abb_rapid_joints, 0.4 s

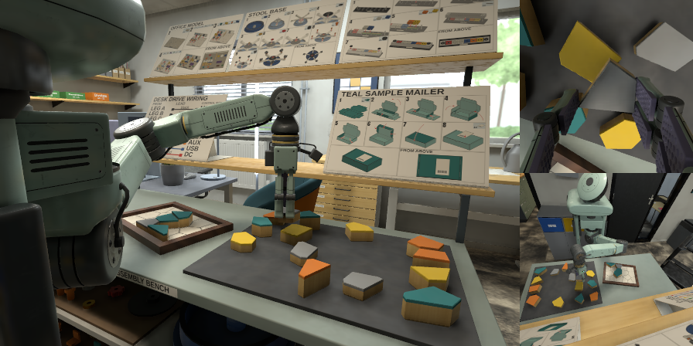R joints -39 107 70 106 68 103 -7, 647 -134 104, 0 -1 -100, -91 -41 0, 55. Torso joints 582. Base. Camera 11 -396 310, 87 45 -18, 46 -89 1
MoveAbsJ [-39.1,106.5,70.3,106.5,68.1,102.9,-7.3], vmax, fine, tool0;
g_MoveTo 55.4;
Set_torso [582.1];
Set_base [0.0,0.0,0.0];

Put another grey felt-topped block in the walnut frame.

MoveAbsJ [-53.2,106.7,69.9,107.2,67.5,103.0,7.7], vmax, fine, tool0;
g_MoveTo 46.3;
Set_base [0.0,0.1,0.0];
